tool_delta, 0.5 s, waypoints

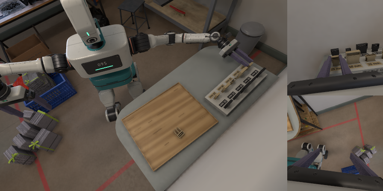R -589 601 289, 0 100 0, -97 0 -23, 128. L 558 766 625, 64 18 -75, -76 1 -65, 32. Base. Camera 833, -9 87 49, 99 11 0

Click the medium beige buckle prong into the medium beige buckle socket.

R500500500 L498499501500500500515 B500500500
